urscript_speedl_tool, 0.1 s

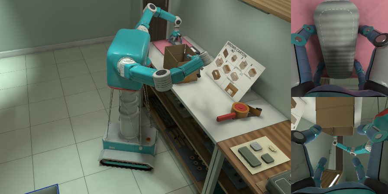R 327 831 1432, -8 58 81, -75 -57 34, 85, tips 0 -49 123, 49 0 123, 0 49 123, -49 0 123. L 308 1090 2259, 0 100 1, -38 1 -92, 96, tips 0 54 124, 55 0 123, 0 -56 124, -55 0 123. Base. Camera 1112, 1 61 79, 100 -2 0

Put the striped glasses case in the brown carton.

speedl(in_tool([0.000, 0.000, 0.000, 0.00, 0.00, 0.00]), a=5) # right
rq_move(80) # right
set_thumb([0.000, 0.000, 0.000]) # right
set_index([0.000, 0.000, 0.000]) # right
set_middle([0.000, 0.000, 0.000]) # right
set_ring([0.000, 0.000, 0.000]) # right
speedl(in_tool([0.000, 0.000, 0.000, 0.00, 0.00, 0.00]), a=5) # left
rq_move(89) # left
set_thumb([0.000, 0.000, 0.000]) # left
set_index([-0.038, 0.000, 0.000]) # left
set_middle([0.000, 0.038, 0.000]) # left
set_ring([0.039, 0.000, 0.000]) # left
set_base([0.000, 0.000, 0.00])
